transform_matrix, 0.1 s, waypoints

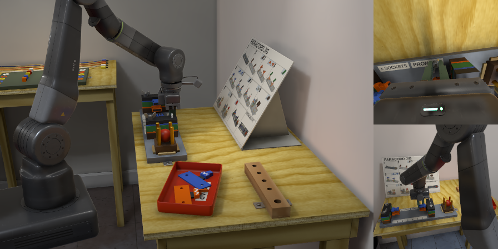R 488 103 854, 0 0 -100, -31 -95 0, 14. Base. Camera -15 -1214 1395, 36 86 -36, 92 -40 -2
matrix: 0.952 -0.306 -0.003 0.488 -0.306 -0.952 0.001 0.103 -0.003 0.000 -1.000 0.854; gripper: 0.014
base: 0.000 0.000 0.000

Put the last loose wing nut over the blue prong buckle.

matrix: 0.952 -0.306 -0.001 0.489 -0.306 -0.952 0.002 0.103 -0.002 -0.001 -1.000 0.864; gripper: 0.000
